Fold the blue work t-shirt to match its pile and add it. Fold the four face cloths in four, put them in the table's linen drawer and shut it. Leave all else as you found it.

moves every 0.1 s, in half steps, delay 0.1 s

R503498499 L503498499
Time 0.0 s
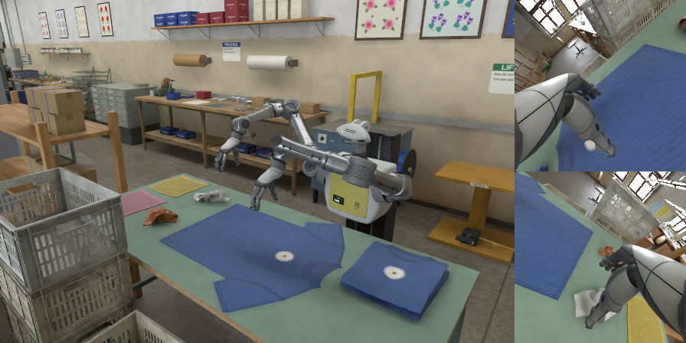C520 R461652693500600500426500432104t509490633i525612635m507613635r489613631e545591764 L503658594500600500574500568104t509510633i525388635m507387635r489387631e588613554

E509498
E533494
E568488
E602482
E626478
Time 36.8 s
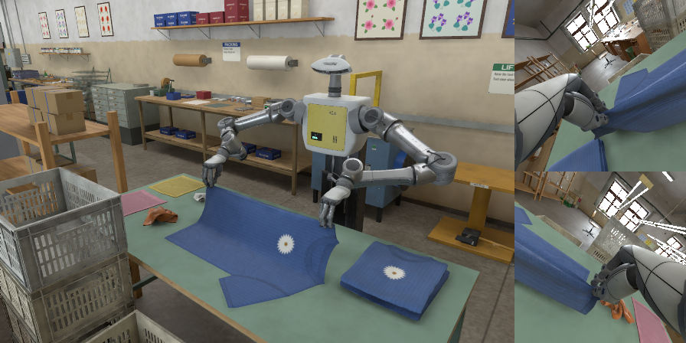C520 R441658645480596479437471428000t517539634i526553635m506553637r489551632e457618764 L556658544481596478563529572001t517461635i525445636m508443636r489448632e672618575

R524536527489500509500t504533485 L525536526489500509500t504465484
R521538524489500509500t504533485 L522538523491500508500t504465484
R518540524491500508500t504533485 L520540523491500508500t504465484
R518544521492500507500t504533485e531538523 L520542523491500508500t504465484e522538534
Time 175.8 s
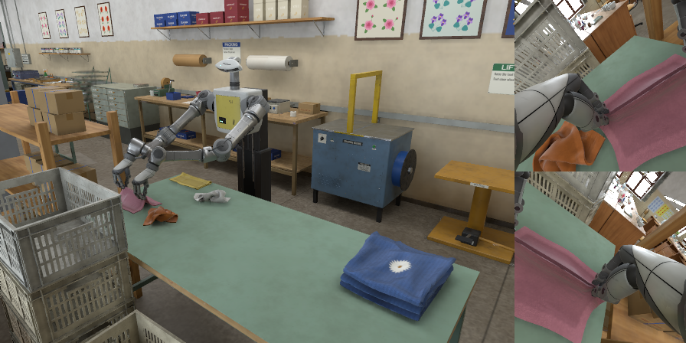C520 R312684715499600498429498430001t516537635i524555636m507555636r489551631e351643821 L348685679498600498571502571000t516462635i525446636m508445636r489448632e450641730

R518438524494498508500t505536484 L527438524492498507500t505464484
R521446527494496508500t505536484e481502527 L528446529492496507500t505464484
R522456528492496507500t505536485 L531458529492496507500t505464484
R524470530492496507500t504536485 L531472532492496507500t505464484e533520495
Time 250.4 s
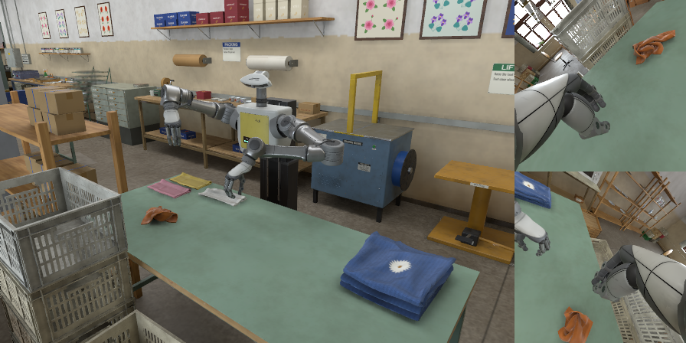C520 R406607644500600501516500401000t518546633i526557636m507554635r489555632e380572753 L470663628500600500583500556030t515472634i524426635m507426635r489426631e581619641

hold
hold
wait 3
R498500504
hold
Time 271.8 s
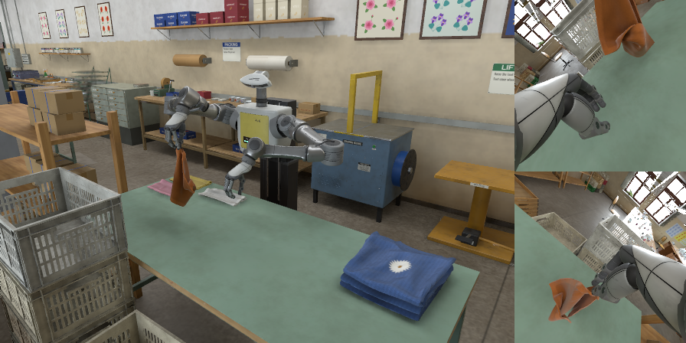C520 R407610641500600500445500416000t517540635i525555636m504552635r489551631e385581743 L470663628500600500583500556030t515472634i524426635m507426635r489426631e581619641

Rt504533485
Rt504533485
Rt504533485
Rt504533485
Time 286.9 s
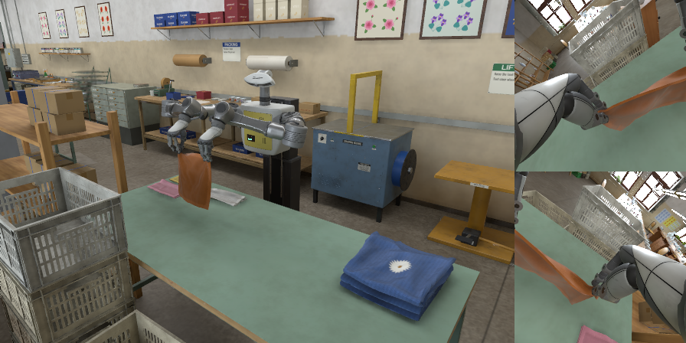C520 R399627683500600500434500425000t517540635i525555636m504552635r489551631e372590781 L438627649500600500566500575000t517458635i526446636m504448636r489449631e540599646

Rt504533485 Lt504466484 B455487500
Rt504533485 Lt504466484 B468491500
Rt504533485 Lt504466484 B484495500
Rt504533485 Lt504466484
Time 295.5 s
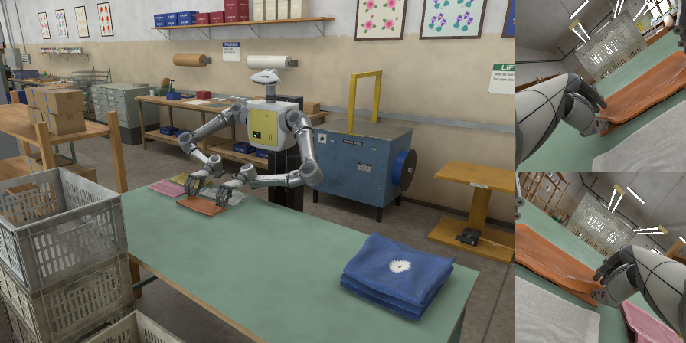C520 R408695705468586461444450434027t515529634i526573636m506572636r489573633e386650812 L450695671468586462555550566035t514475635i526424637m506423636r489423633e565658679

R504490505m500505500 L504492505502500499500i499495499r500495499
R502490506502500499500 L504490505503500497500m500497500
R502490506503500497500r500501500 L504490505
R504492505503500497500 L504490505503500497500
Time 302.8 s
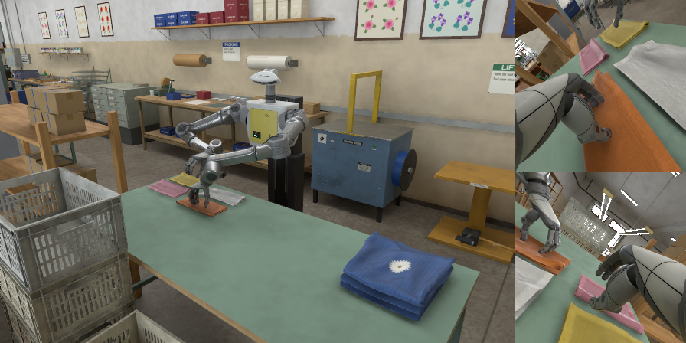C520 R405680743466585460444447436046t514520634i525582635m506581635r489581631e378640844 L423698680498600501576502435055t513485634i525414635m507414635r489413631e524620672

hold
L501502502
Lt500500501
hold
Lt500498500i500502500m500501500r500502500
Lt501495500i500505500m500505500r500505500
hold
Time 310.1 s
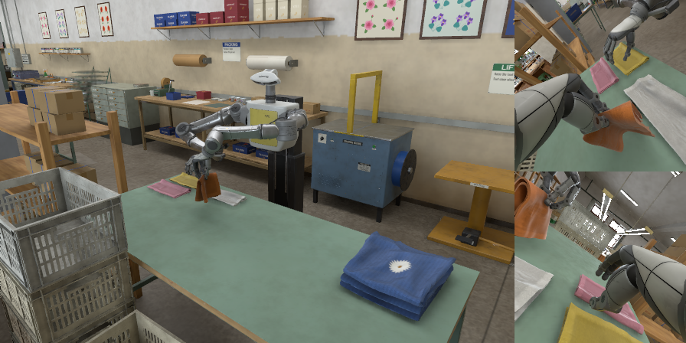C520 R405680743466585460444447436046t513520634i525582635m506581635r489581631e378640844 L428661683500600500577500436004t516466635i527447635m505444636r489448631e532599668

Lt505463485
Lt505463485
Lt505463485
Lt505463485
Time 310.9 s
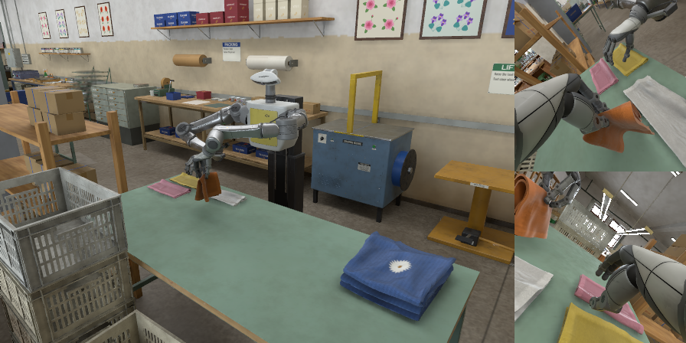C520 R405680743466585460444447436046t514520634i525582635m506581635r489581631e378640844 L428661683500600501576500436004t516466635i527447635m505444636r489448631e532597668

Lt505463485
Lt505463485
Lt505463485
Lt505463485
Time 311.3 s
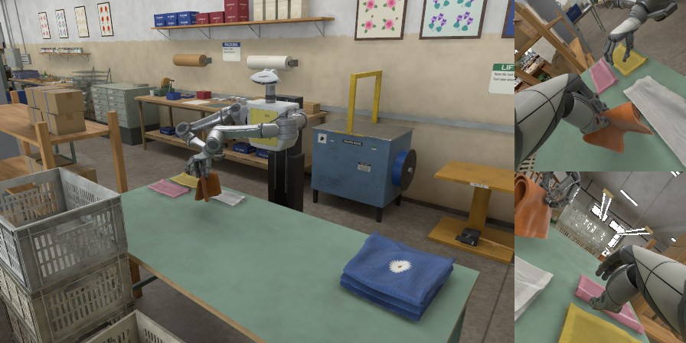C520 R405680742466585460444447436046t514520634i525582635m506581635r489581631e378640844 L428661683500600501576500436004t516466635i527447635m505444636r489448631e532597668

Lt505463485
Lt505463485
Lt505463485
Lt505463485
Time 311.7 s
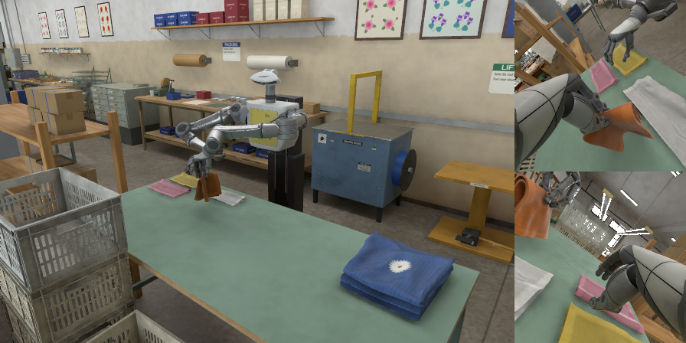C520 R405680743466585460444447436046t513520634i525582635m506581635r489581631e378640844 L428661683500600501576500436004t516466635i527447635m505444636r489448631e532597668

Lt505463485
Lt505463485
Lt505463485
Lt505463485
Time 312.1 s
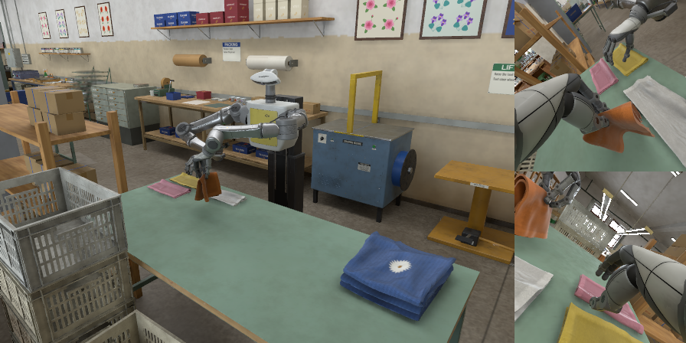C520 R405680743466585460444447436046t514520634i525582635m506581635r489581631e378640844 L428661683500600501576500436004t516466635i527447635m505444636r489448631e532597668

Lt505463485
Lt505463485
Lt505463484
Lt505463484
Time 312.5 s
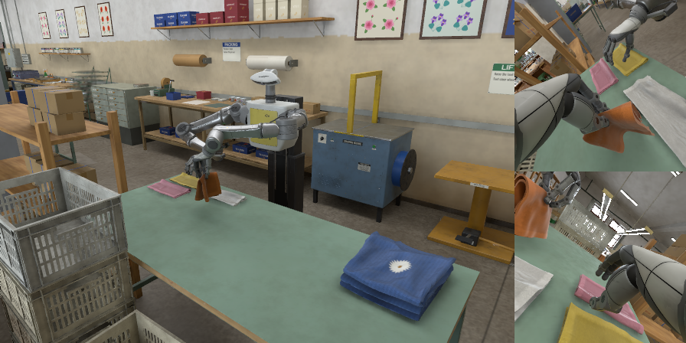C520 R405680743466585460444447436046t514520634i525582635m506581635r489581631e378640844 L428661683500600501576500436004t516466635i527447635m505444636r489448631e532597668

Lt505463485
Lt505463485
Lt505463485
Lt505463484
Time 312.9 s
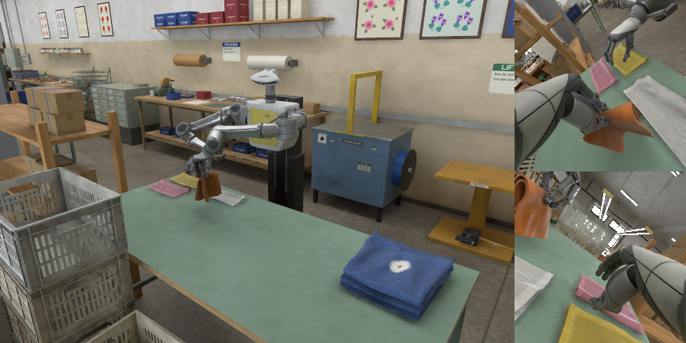C520 R405680743466585460444447436046t514520634i525582635m506581635r489581631e378640844 L428661683500600501576500436004t516466635i527447635m505444636r489448631e532597668

Lt505463484
Lt505463484
Lt505463484 B496501500
Lt505463485 B484505500
Lt505463485 B468510500
Lt505463484 B457513500
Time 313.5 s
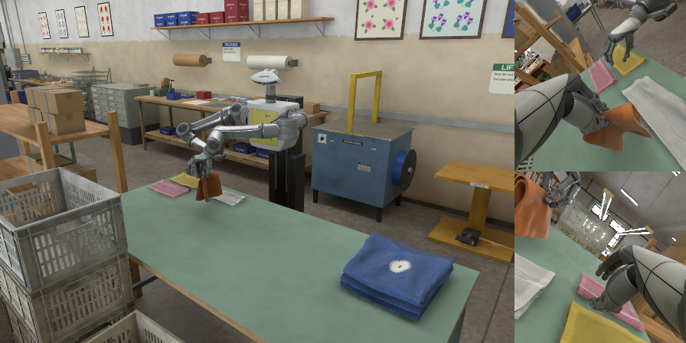C520 R406681743466585460444448436046t514520634i525582635m506581635r489581631e380640845 L429661684501600501576500436004t516465635i527447635m505444636r489448631e534597669

Lt505463484 B456513500
Lt505463484 B463511500
Lt505463484 B478507500
Lt505463484
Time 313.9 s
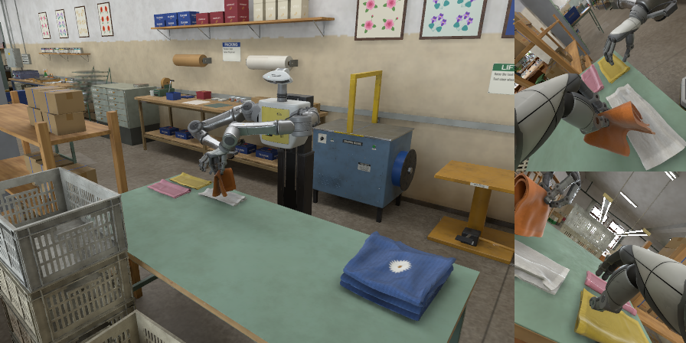C520 R424679755465585460445447436046t514520634i525582635m506581635r489581631e395640855 L448660695500600500576500436004t516465635i527447635m505444637r489448631e549597679

Lt505463484
Lt505463484
Lt505463484
Lt505463484
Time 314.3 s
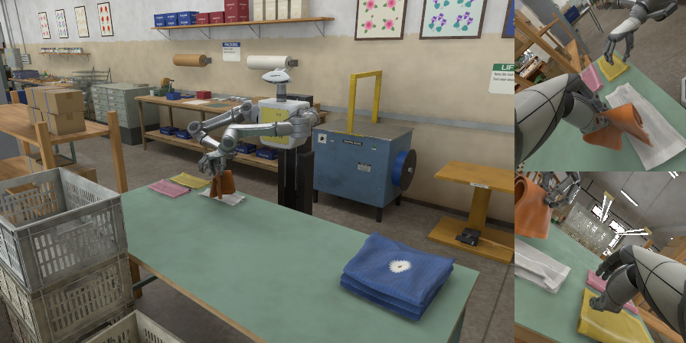C520 R423681753466585460444447436046t514520634i525582635m506581635r489581631e396640855 L446662694501600501577500436004t516465635i527447635m505444637r489448631e550598680

Lt505463484
Lt505463484
Lt505463484
Lt505463484
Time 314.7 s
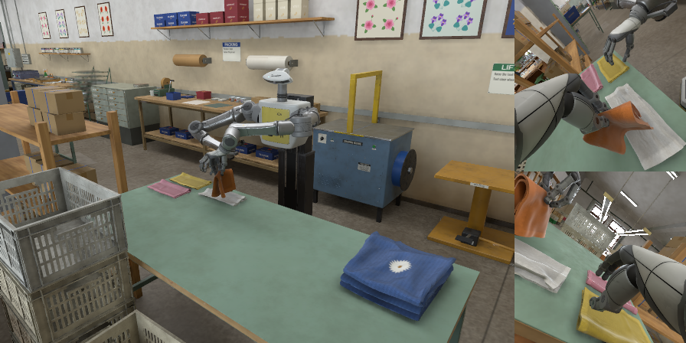C520 R424680754465585460444447436046t514520634i525582635m506581635r489581631e397640855 L447661695500600501576500436004t516465635i527447635m505444637r489448631e551597680

Lt505463484
Lt505463484
Lt505463484
Lt505463484
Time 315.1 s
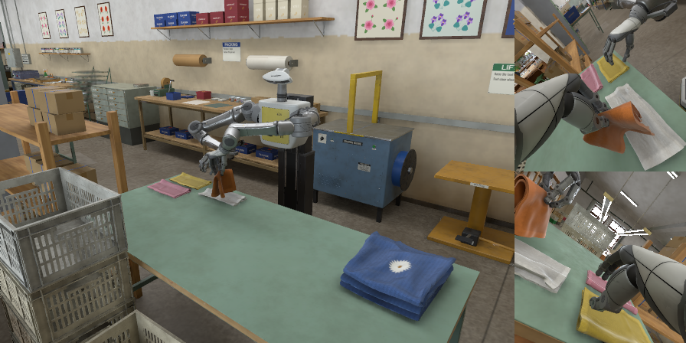C520 R424680754466585460444447436046t514520634i525582635m506581635r489581631e397640855 L447661695500600501576500436004t516465635i527447635m505444637r489448631e551597680

Lt505463484
Lt505463484
Lt505463484
Lt505463484
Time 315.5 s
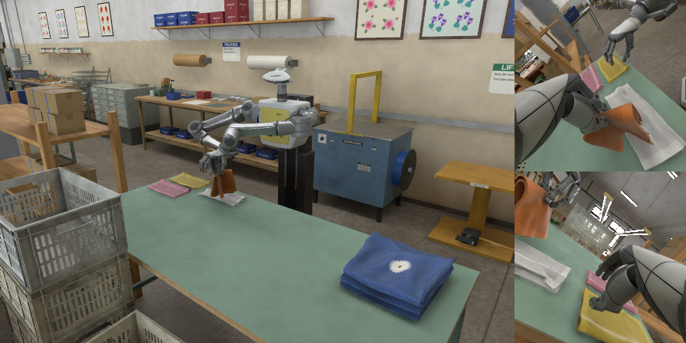C520 R424680754466585460444447436046t514520634i525582635m506581635r489581631e397640855 L447661695500600501576500436004t516465635i527447635m505444637r489448631e551597680

Rt500501500i500499500m500499500r500499500 Lt505463484
R505498506t501505500i500496500m500496500r500496500 Lt505463484
R511498512i500495500m500495500r500495500 Lt505463484
R520500525497500503500t501505500i500495500m500495500r500495500 Lt505463484
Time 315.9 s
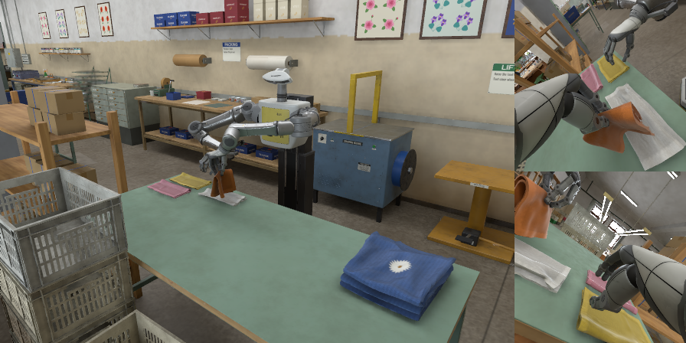C520 R424680755466585460444447436040t514522634i525579635m506579635r489579631e397640856 L447661695500600501576500436004t516465635i527447635m505444637r489448631e551597680

R531504539495500504500t500504500m500499500 Lt505463484
R542512554494500505500t500499500i500499500m500499500r500499500e514530522 Lt505463484
R551520564492500507500t500500499i500499500e520540525 Lt505463484
R553526567489502509500t501508498i499495499m500497499e523550530 Lt505463484
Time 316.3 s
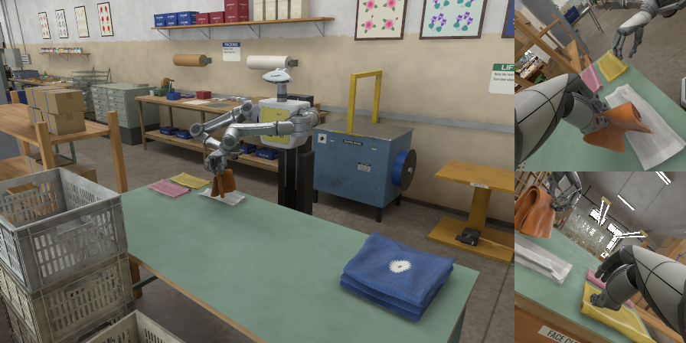C520 R430682763463582457446443438034t514525634i525575635m506576635r489575631e399645859 L447661695500600501576500436004t516465635i527447635m505444637r489448631e551597680

R551532564489502509500t500502500i500499500m500499500e529554533 Lt505463484
R544538560489500512500t500504500i500497500m500498500e532548533 Lt505463484
R540544555488500513500t499497501i500502500m500500501e530544532 Lt505463484
R536554551485500513500i500502500e532544528 Lt505463484
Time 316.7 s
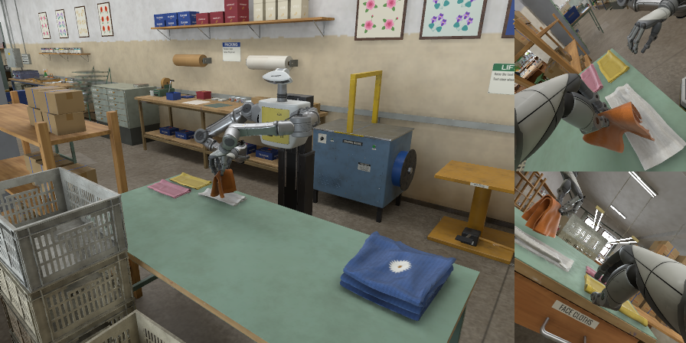C520 R440688776457576451450434443027t515530634i525572635m506574635r489575631e404655866 L447661695500600501576500436004t516465635i527447635m505444637r489448631e551597680

R535566549483500514500m500501500e540550534 Lt505463484
R532576543482500516500e552558545 Lt505463484
R527584537480500517500 Lt505463484
R517586525479500518500e551552525 Lt505463484
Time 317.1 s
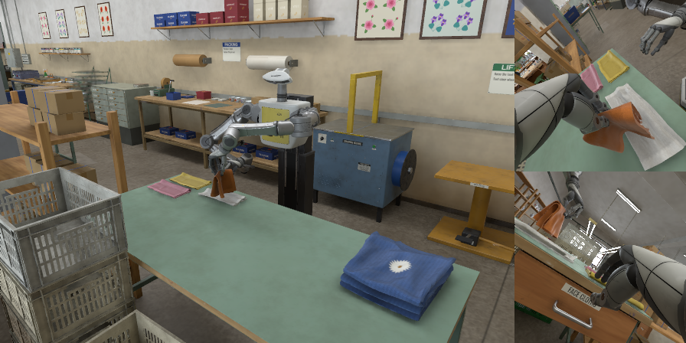C520 R446702785449564442458423452031t515527634i525575635m506575635r489575631e413666874 L447661695500600501576500436004t516465635i527447635m505444637r489448631e551597680

R504586510479500518500e549550513 Lt505463484
R496576498482500516500 Lt505463484
R491562492485500513500 Lt505463484
R491542489491500511500 Lt505463484
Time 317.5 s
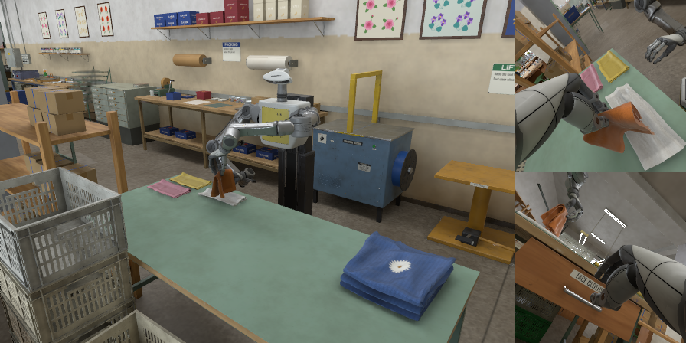C520 R446718786442548434468412464031t515527634i525575635m506575635r489575631e423676877 L447661695500600501576500436004t516465635i527447635m505444637r489448631e551598680

R492526491495500507500 Lt505463484
R496514495497500503500 Lt505463484
Lt505463484
Lt505463484
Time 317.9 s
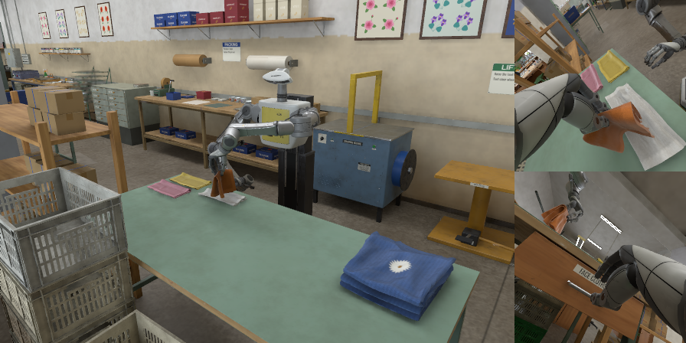C520 R445723785440542431472409469031t515527634i525575635m506575635r489575631e426680874 L447661695500600501576500436004t516465635i527447635m505444637r489448631e551597680

Lt505463484
Lt505463484
Lt505463484
Lt505463484
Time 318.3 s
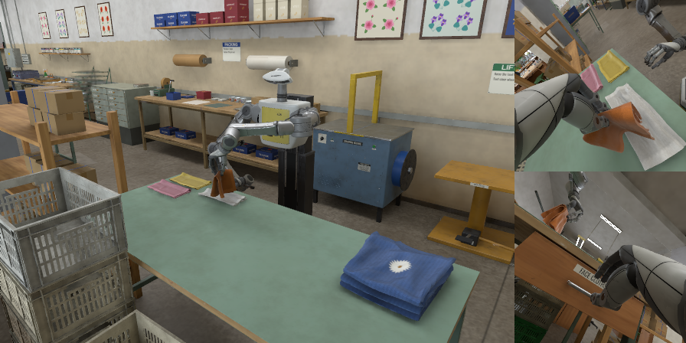C520 R445723785441542432472409468031t515527634i525575635m506575635r489575631e426680874 L447661695500600501576500436004t516465635i527447635m505444637r489448631e551597680

R502498499 Lt505463484
Lt505463484
Lt505463484
Lt505463484
Lt505463484
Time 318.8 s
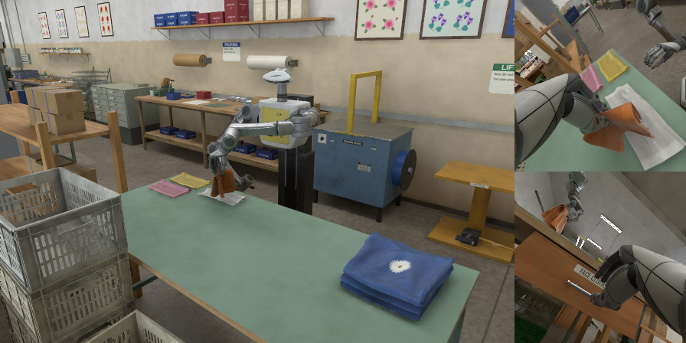C520 R445723785441542432472409468031t515527634i525575635m506575635r489575631e426680874 L447661695500600501576500436004t516465635i527447635m505444637r489448631e551597680

Lt505463484
Lt505463484
Lt505463484
Lt505463484
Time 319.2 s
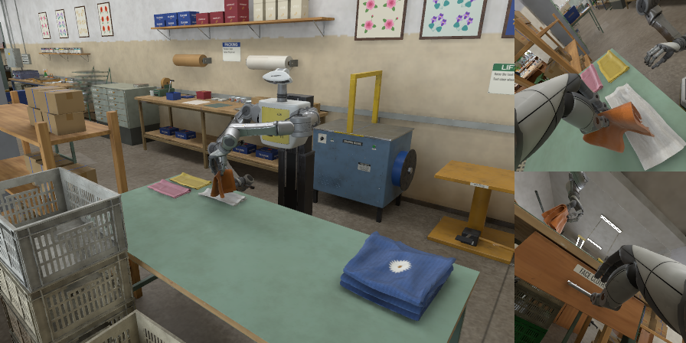C520 R445723785441542432472409468031t515527634i525575635m506575635r489575631e426680874 L447661695500600501576500436004t516465635i527447635m505444637r489448631e551597680

R497502497 Lt505463484
R492504491 Lt505463484
R486508483 Lt505463484
R479512479 Lt505463484
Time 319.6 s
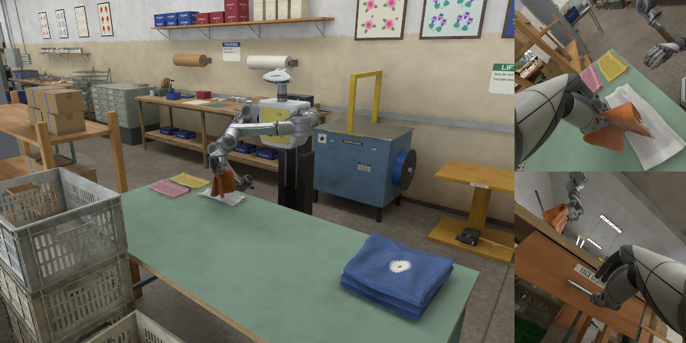C520 R444723784441542432472409468031t515527634i525575635m506575635r489575631e426680874 L447661695500600501576500436004t516465635i527447635m505444637r489448631e551597680

R475512474 Lt505463484
R475512474 Lt505463484
R478512474e495500476 Lt505463484
R478514474e493500474 Lt505463484
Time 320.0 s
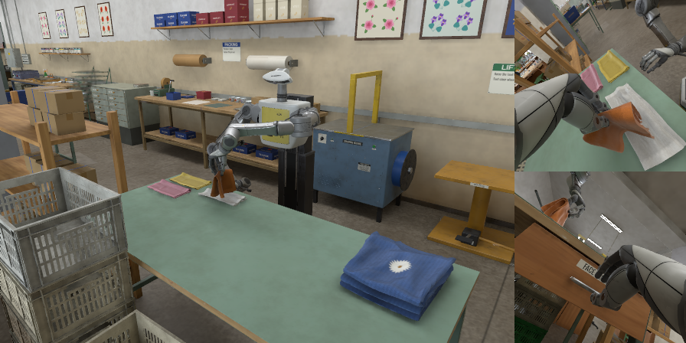C520 R439726779441542431472409468031t515527634i525575635m506575635r489575631e425680871 L447661695500600501576500436004t516465635i527447635m505444637r489448631e551597680

R478512472 Lt505463484
R479512476 Lt505463484
R484508482 Lt505463484
R491504489 Lt505463484
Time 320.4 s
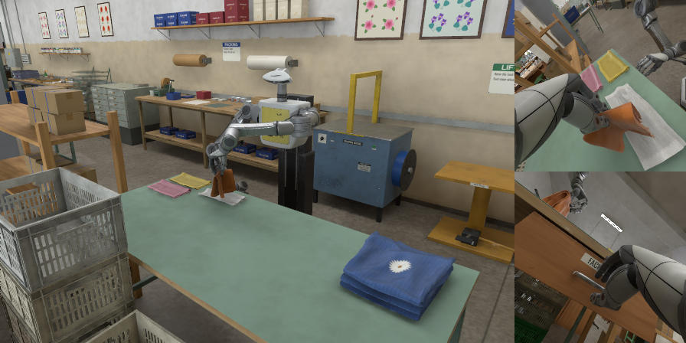C520 R434729773440542432472409468031t515527634i525575635m506575635r489575631e424680866 L447661695500600501576500436004t516465635i527447635m505444637r489448631e551597680

Lt505463484
Lt505463484
Lt505463484
Lt505463484
Rt500502500i500498500m500497500r500497500 Lt505463484
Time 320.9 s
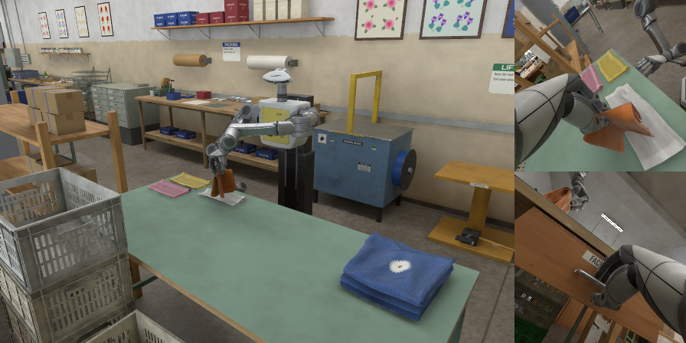C520 R433730772441542432472409468031t515527634i525575635m506575635r489575631e424680866 L447661695500600501576500436004t516465635i527447635m505444637r489448631e551597680

Rt501505500i500496500m500495500r500495500 Lt505463484
Ri500496500m500495500r500495500 Lt505463484
Rt501504500i500496500m500495500r500495500 Lt505463484
Rt500503500i500496500m500495500r500495500 Lt505463484
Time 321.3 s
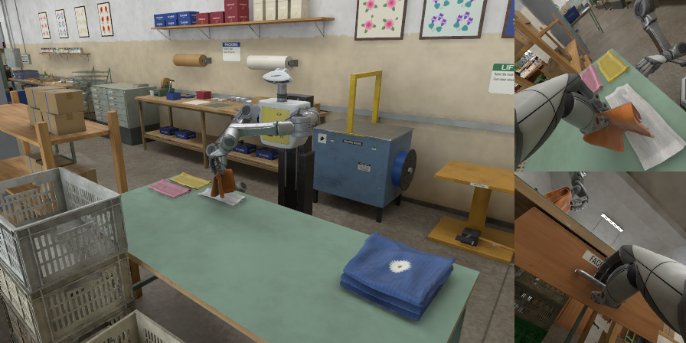C520 R433730772441542432472409468022t515532634i525571635m506570635r489570631e424680866 L447661695500600501576500436004t516465635i527447635m505444637r489448631e551597680

Rt500503500i500496500m500495500r500495500 Lt505463484
Rt501503500i500495500m500495500r500495500 Lt505463484
Rt501504500i500495500m500495500r500495500 Lt505463484
Ri500495500m500495500r500495500 Lt505463484
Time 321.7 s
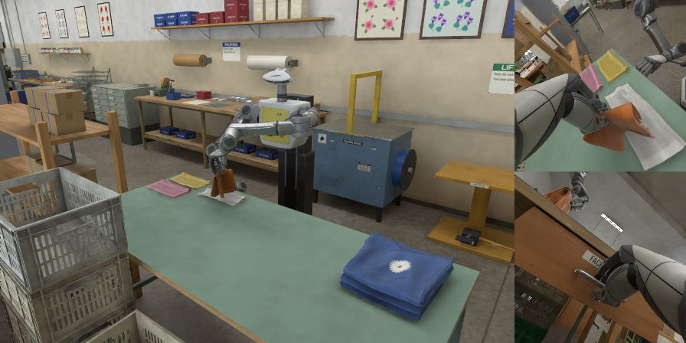C520 R433730772440542432472409468013t516535634i525565635m506563636r489564631e424680866 L447661695500600501576500436004t516466635i527447635m505444637r489448631e551597680

Rt501504500i500495500m500495500r500495500 Lt505463484
Rt501504500i500495500m500494500r500495500 Lt505463484
Ri500495500r500495500 Lt505463484
Rt501504501i500495500r500497500 Lt505463484
